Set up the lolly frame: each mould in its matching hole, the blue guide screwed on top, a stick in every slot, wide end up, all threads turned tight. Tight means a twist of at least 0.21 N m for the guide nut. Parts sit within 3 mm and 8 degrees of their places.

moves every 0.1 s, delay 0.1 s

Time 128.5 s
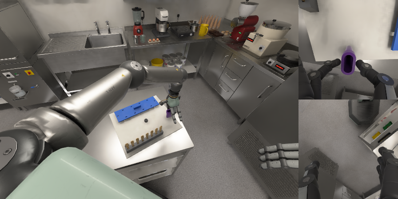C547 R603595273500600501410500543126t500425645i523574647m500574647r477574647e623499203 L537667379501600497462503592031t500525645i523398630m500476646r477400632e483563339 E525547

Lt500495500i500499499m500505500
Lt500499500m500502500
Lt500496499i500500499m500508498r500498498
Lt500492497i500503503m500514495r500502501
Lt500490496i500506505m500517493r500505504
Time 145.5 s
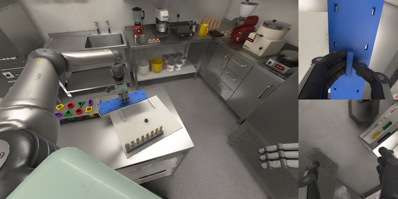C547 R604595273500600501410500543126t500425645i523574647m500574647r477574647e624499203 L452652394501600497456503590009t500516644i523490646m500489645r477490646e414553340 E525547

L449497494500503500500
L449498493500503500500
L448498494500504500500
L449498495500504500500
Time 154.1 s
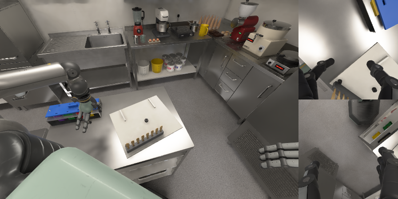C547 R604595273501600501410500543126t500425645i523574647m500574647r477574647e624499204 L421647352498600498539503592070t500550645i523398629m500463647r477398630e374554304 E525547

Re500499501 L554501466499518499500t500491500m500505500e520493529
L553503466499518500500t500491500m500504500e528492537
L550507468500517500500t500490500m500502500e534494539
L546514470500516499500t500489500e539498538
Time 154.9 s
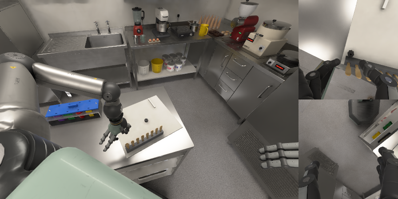C547 R604595273501600501410500543126t500425645i523574647m500574647r477574647e624499204 L463656326497600499577503564039t500533645i523398629m500476646r477398630e399553332 E525547

L506527495t500497501i500499499m500493502
L502519497500501499500
L500510499
Lt500499500i500498498
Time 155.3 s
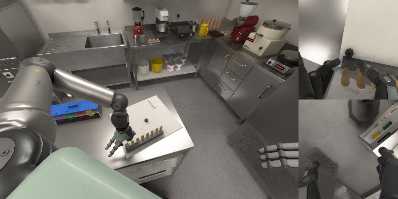C547 R604595273501600501410500543126t500425645i523574647m500574647r477574647e624499204 L467668323497600499580503560037t500530645i523399630m500474647r477397629e406559336 E525547

hold
hold
hold
L500500499
L500504499t500499500m500501500
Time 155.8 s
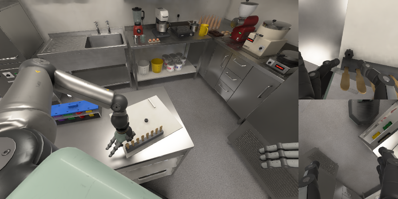C547 R604595273500600501410500543126t500425645i523574647m500574647r477574647e624499204 L467669324498600499580503560037t500528645i523399631m500473647r477397629e406559336 E525547

L500511499500499500500
L500518500499499500500t500496500i500498498m500503500
L499522500t500498500m500502500
L499519499500499500500t500495499i500500499m500507498r500503502
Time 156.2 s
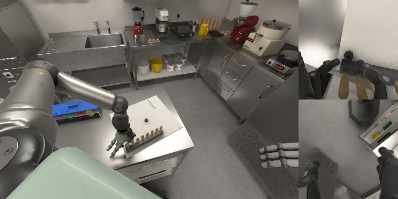C547 R604595273501600501410500543126t500425645i523574647m500574647r477574647e624499204 L467675324498600498579503561034t500527645i523399631m500475647r477397629e407563336 E525547

L500513499t500498500i500498498m500502500r500501500
L500507499t500498499m500503499
Lt500494498i500498498m500507498r500502502
L499500499t500499500i500496497m500500501r500498499
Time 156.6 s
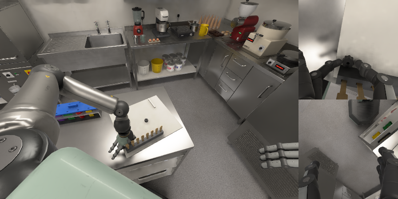C547 R604595273501600501410500543126t500425645i523574647m500574647r477574647e624499204 L467680324497600498579503562028t500524645i523401632m500478646r477399630e409566336 E525547

Lt500497500i500498498m500504500r500500501
Lt500494499i500501500m500509498r500505504
Lt500491497i500506505m500514495
Li500506505r500506505
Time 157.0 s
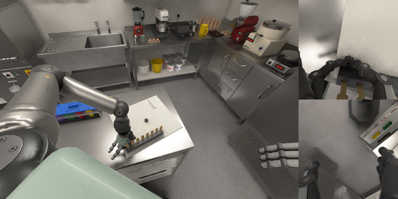C547 R604595273500600501410500543126t500425645i523574647m500574647r477574647e624499204 L467680324498600498579503562023t500522644i523400631m500481646r477399631e408566337 E525547

Lt500490497i500506505m500514495r500506505
Li500506505r500507505
Li500507505
Lr500505503
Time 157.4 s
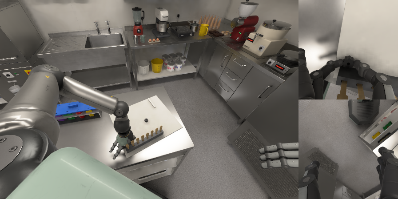C547 R604595273500600501410500543126t500425645i523574647m500574647r477574647e624499204 L467680324498600498579503562021t500521644i523407637m500482645r477408638e408566336 E525547

Li500503502r500506504
L499500499r500507504
hold
hold
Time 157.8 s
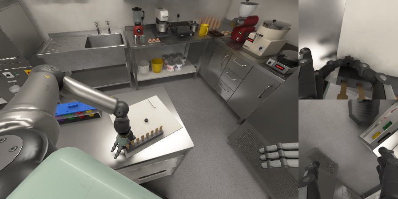C547 R604595273501600501410500543126t500425645i523574647m500574647r477574647e624499204 L467680324498600498579503562021t500521644i523413642m500482646r477414642e408566336 E525547

L498489500r500503501
L498477500500499500500
L497464502500494500500r500503501
L494457505501488500500r500503501
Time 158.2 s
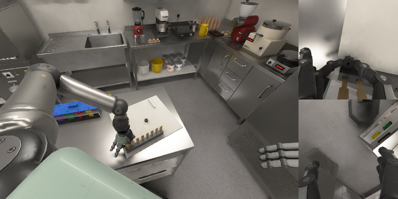C547 R604595273500600501410500543126t500425645i523574647m500574647r477574647e624499204 L466674324498600498578503563021t500521644i523413642m500482646r477420644e405561335 E525547

L489456511501478501500
L485459516501469501500
L481465521501459501500
L477473524501453501500
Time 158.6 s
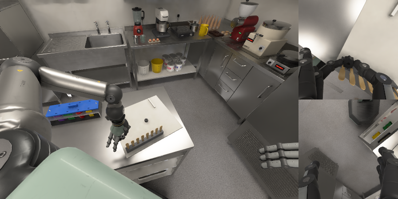C547 R604595273500600501410500543126t500425645i523574647m500574647r477574647e624499204 L462657329498600499555502583021t500521644i523413642m500482646r477422645e397555330 E525547

L476481526502450501500e481492484
L476486526502449501500
L476491526502450501500
L476495525502450501500
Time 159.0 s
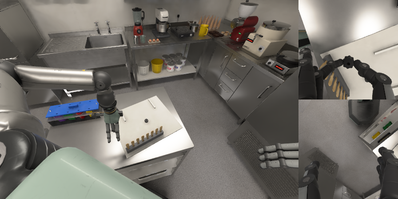C547 R604596273501600501410500543126t500425645i523574647m500574647r477574647e624499204 L452649341498600499484501599021t500521644i523413642m500482646r477422645e387553322 E525547

L476497526502449501500
L475499525502449501500
L476499525502450501500
L476499526502450501500
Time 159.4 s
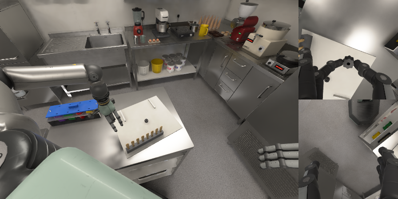C547 R604596273501600501410500543126t500425645i523574647m500574647r477574647e624499204 L441648352498600500420499560021t500521644i523413642m500482646r477422645e383553317 E525547

L476499526502450501500
L476499525502449500500
L477499525502450500500
Re499500502 L476499525502450500500e502497503
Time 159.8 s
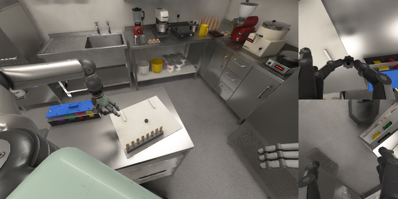C547 R604596273501600501410500543126t500425645i523574647m500574647r477574647e624499204 L430648364498600500401498488021t500521644i523413642m500482646r477422645e382554316 E525547

L476499525502449500500
L477498526503450501500
L477500525502449501500
L477499525502450500500
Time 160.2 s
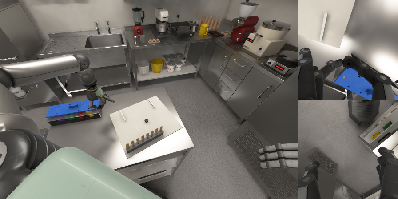C547 R604596273501600501410500543126t500425645i523574647m500574647r477574647e624499204 L420648376498600501437499422021t500521644i523413642m500482646r477422645e383553317 E525547

L476499525502450500500
L477499525502450500500e510499511
L478499524503452500500e511499511
L480499523503456500500e512502511
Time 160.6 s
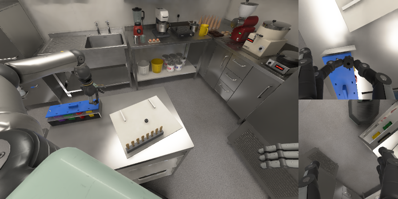C547 R604595273501600501410500543126t500425645i523574647m500574647r477574647e624499204 L409648387498600501508501400021t500521644i523413642m500482646r477422645e387553321 E525547

L486502515501469500500e512502511
L492503508501482500500
L497501503501492500500
hold
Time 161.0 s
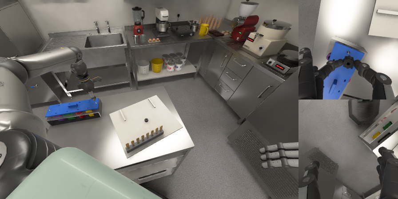C547 R604594273501600501410500543126t500425645i523574647m500574647r477574647e624499203 L402647395498600502555502416021t500521644i523413642m500482646r477422645e390553325 E525547

hold
hold
hold
hold
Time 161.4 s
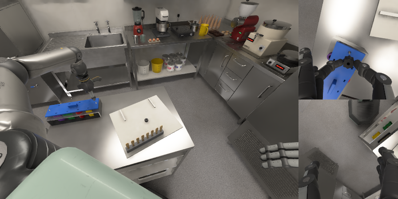C547 R604594273501600501410500543126t500425645i523574647m500574647r477574647e624499203 L402648395498600502556503417021t500521644i523413642m500482646r477422645e391553325 E525547

hold
L501498498
hold
L501498498500499500500
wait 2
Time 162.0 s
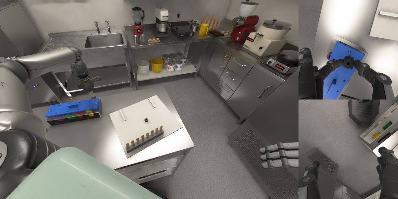C547 R604594273501600501410500543126t500425645i523574647m500574647r477574647e624499203 L402648395498600502557503418021t500521644i523413642m500482646r477422645e390553325 E525547

L501509498501500500500
L501519497
L501519497
L501513498
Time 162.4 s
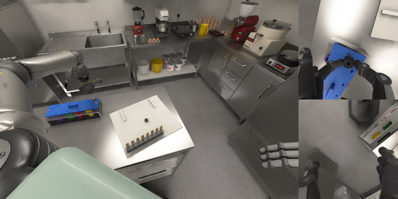C547 R604594273501600501410500543126t500425645i523574647m500574647r477574647e624499203 L403654395498600503557503418021t500521644i523413642m500482646r477422645e391555325 E525547

L500507499
hold
hold
hold
hold
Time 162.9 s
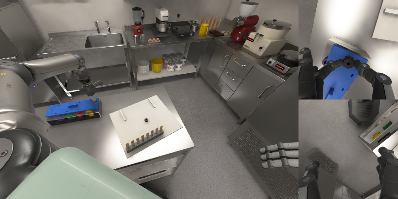C547 R604594273501600501410500543126t500425645i523574647m500574647r477574647e624499203 L402656395498600503557503418021t500521644i523413642m500482646r477422645e391556325 E525547

L501499498
hold
L501501498
L500503498
L500504499
L500503499
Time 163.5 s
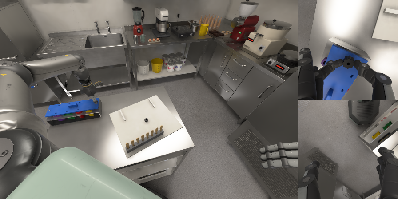C547 R604594273501600501410500543126t500425645i523574647m500574647r477574647e624499203 L403657395498600503557503418021t500521644i523413642m500482646r477422645e391556325 E525547

hold
hold
L501499498
hold
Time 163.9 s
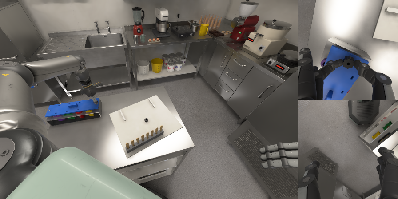C547 R604594273501600501410500543126t500425645i523574647m500574647r477574647e624499203 L403658395498600503557503418021t500521644i523413642m500482646r477422645e392556326 E525547

L501498499500502500500t500489497m500515495
L501498499500514500500t500489496m500516494
L501498499500528500500t500488496m500517494
L500498498500541499500
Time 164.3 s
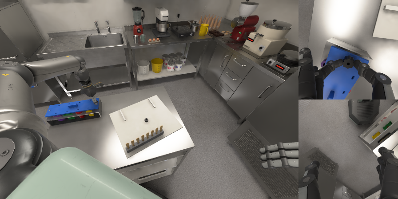C547 R604594273501600501410500543126t500425645i523574647m500574647r477574647e624499203 L403658395498600503549503413021t500520644i523413642m500482646r477422645e392556326 E525547

L500499498500550499500e501495501
L500499498500553500500
L500499498500555500500
L500499498500555499500
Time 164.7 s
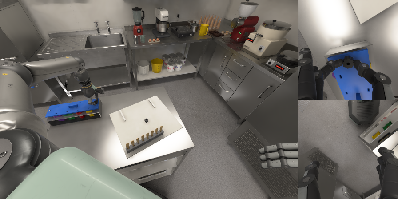C547 R604595273501600501410500543126t500425645i523574647m500574647r477574647e624499204 L403659395500600503481503402021t500520644i523413642m500482646r477422645e392556325 E525547

L500499498500555500500
L500499498500555500500e506494506
L500499498500556500500
L500499498499555500500
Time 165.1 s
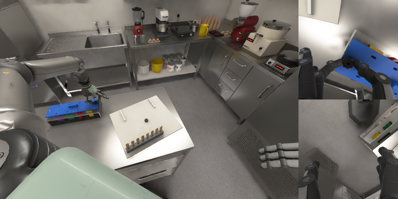C547 R604595273501600501410500543126t500425645i523574647m500574647r477574647e624499203 L402659395503600502410503457020t500520644i523413642m500482646r477422645e393553327 E525547

L500499498499554500500e508504506
L500499498500555500500
L500499498500551500500
L500499498500532500500
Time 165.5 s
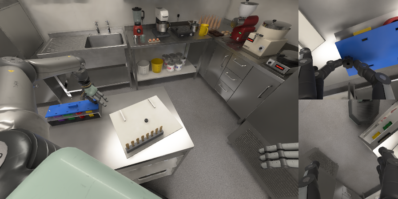C547 R604595273501600501410500543126t500425645i523574647m500574647r477574647e624499203 L402659395503600499407503537020t500520644i523413642m500482646r477422645e395554328 E525547

hold
L499499498500502500500
hold
hold
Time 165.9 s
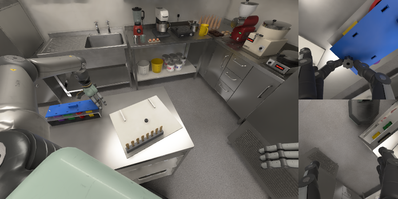C547 R604595273501600501410500543126t500425645i523574647m500574647r477574647e624499203 L402659395503600498416503555020t500520644i523413642m500482646r477422645e395553329 E525547

L500499498500513500500t500487496m500519493
L500499498500528500500t500487495m500520492e504504502
L500499498500540500500
L500499499500549500500
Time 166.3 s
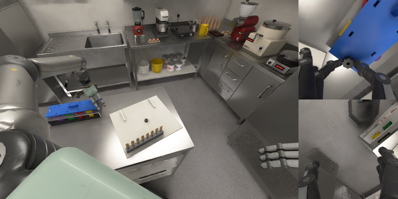C547 R604595273501600501410500543126t500425645i523574647m500574647r477574647e624499203 L402659395502600498429503570020t500520644i523413642m500482646r477422645e396554329 E525547

L500499499500553500500e506500504
L500499498500554500500
L500498498500554499500e502502501
L500499499500555499500
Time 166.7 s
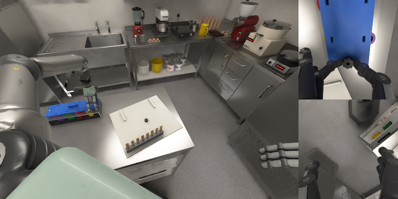C547 R604594273501600501410500543126t500425645i523574647m500574647r477574647e624499203 L402659395500600497498503600020t500520644i523413642m500482646r477422645e397553330 E525547

L500499499500555499500
L501498498501554500500e498501498
L501499498501554500500
L500499498500555499500
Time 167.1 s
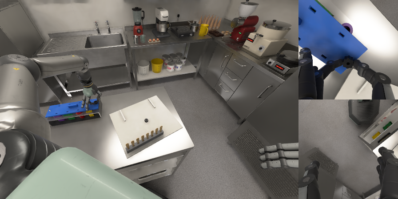C547 R604595273501600501410500543126t500425645i523574647m500574647r477574647e624499204 L403660395498600498572503570020t500520644i523413642m500482646r477422645e396554330 E525547

L500499499500554499500
L501499499500550500500
L501499498500531500500
L501499499500511500500
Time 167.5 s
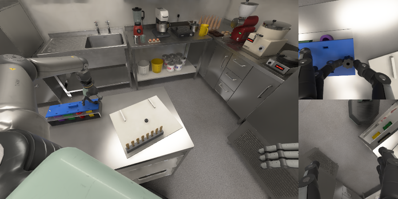C547 R604595273501600501410500543126t500425645i523574647m500574647r477574647e624499204 L403660395497600501600503497020t500519644i523413642m500482646r477422645e395552329 E525547

L501499499500502500500
hold
hold
L500499499500499500500t500490496m500516494
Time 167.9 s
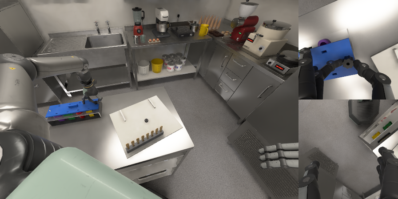C547 R604595273501600501410500543126t500425645i523574647m500574647r477574647e624499204 L403660395497600501599503487020t500519644i523413642m500482646r477422645e395552329 E525547

L500499499500497500500t500497499i500499500m500506499
L500499498500495499500t500501500m500499500
L500500498500493498500
L499500498500488498500t500501500
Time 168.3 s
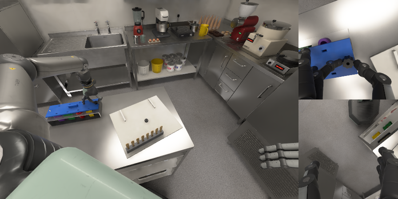C547 R604595273501600501410500543126t500425645i523574647m500574647r477574647e624499204 L403660395498600500600502494024t500521644i523413641m500479646r477422645e395552329 E525547

L498500498500482498500t500501500m500500499
L499500498501468499500t500503500m500498500
L500499498501454500500t500505500i500495497m500495500r500492496
L500498499500448501500t500506500i500490493m500495500r500486492
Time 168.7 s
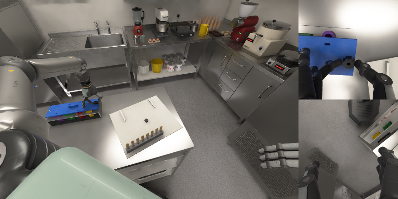C547 R604595273501600501410500543126t500425645i523574647m500574647r477574647e624499204 L402660394500600501592500540028t500524644i523412641m500478646r477421644e394554328 E525547

L501499498500447501500i500490493r500486492
L502499498500447500500t500502500i500490492m500498500r500487491
L501499499500447500500i500493494r500490493
L501498499500447501500r500492494
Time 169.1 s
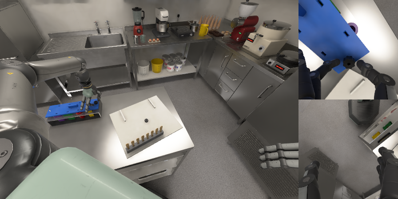C547 R604595273501600501410500543126t500425645i523574647m500574647r477574647e624499204 L403660394500600500543500590036t500528644i523401633m500474646r477406636e393556327 E525547

L501498498501447501500i500497497e500501501
L501499499501447500500r500496497
L501499499500447500500i500497497r500497498
L501499499500447500500r500497498
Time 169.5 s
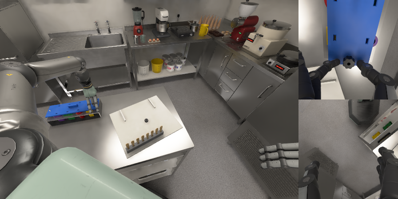C547 R604595273501600501410500543126t500425645i523574647m500574647r477574647e624499204 L403660394500600500466500594036t500528644i523400632m500474646r477399631e393557327 E525547

L501498499500447501500
L500498499500447501500
L501499499500447500500
L500499499500446500500
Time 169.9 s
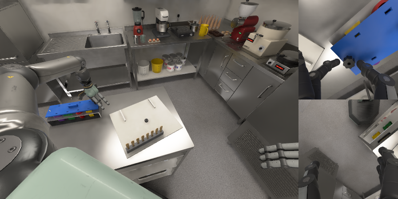C547 R604595273501600501410500543126t500425645i523574647m500574647r477574647e624499204 L403660395500600500408500540036t500528644i523400632m500474646r477397629e393560327 E525547

L500499499501446501500
L500498499501447501500e501500501
L500498499500447500500
L501498500500447500500
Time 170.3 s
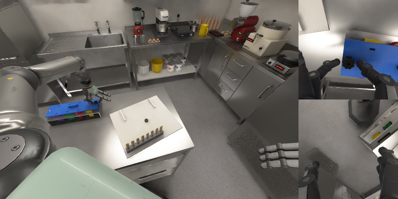C547 R604595273501600501410500543126t500425645i523574647m500574647r477574647e624499204 L403660395500600501408500461036t500528644i523400632m500474646r477397629e393561326 E525547

L500500498500447500500i500497497m500501501
L500499499501447500500t500499500m500501500
L499498499500447501500t500495499i500499499m500508498r500502502
L499498498500447501500t500498500i500497497m500502500r500501500
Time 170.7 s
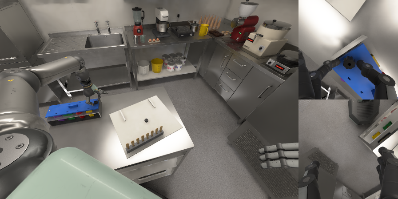C547 R604595273501600501410500543126t500425645i523574647m500574647r477574647e624499203 L403660395500600500465500407035t500528644i523401632m500475646r477397629e393563326 E525547

L501499498501451500500t500496501m500504501
L500499498501469500500t500497501m500502501r500499499
L500499498500489500500t500496500m500504500
Lt500498500m500505500
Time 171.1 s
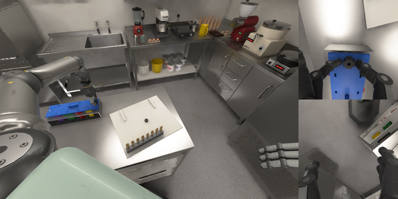C547 R604595273501600501410500543126t500425645i523574647m500574647r477574647e624499204 L402660395500600501521501402027t500524645i523401633m500479647r477401632e393565326 E525547

Lt500501500m500505500
Lt500495499i500497497m500506498r500498498
Lt500489497i500499499m500514495r500501501
Lt500483494i500503502m500521490r500505504
Li500505504r500507505
Lt500484494i500505504m500522490r500507506
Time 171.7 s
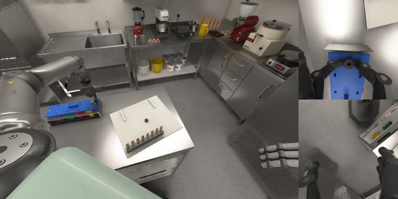C547 R604595273501600501410500543126t500425645i523574647m500574647r477574647e624499203 L402660395500600500521500402023t500522645i523403634m500482646r477401633e393565326 E525547

Li500503502m500522491r500507505
Li500502502r500507504
Li500502501r500507504
Li500502501r500506503
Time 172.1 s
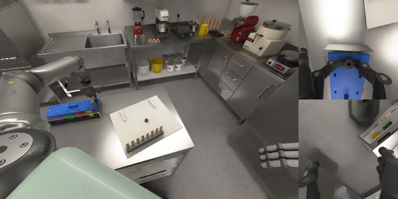C547 R604595273501600501410500543126t500425645i523574647m500574647r477574647e624499204 L402660395500600500521500402022t500522645i523409639m500482646r477412640e393565326 E525547

L501498499500508500500r500507504
L501498499500521500500
L501498498500535500500r500506503
L501498498500547500500e502494503
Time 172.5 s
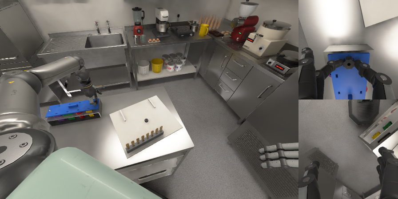C547 R604595273501600501410500543126t500425645i523574647m500574647r477574647e624499203 L403660395500600500500500400022t500522645i523416643m500483646r477419644e393564326 E525547

L501498498500555500500
L501498498500556499500
L501498498500556499500
L501498498500556500500
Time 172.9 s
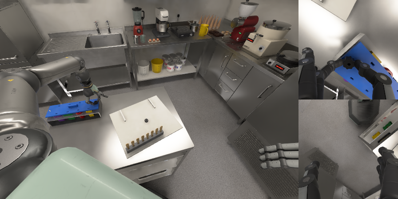C547 R604595273501600501410500543126t500425645i523574647m500574647r477574647e624499203 L403660395500600500427501431022t500522645i523416643m500483646r477421645e393562326 E525547

L501498497500557500500
L501498497500557500500
L501498497500557500500e502493503
L501498497500556500500
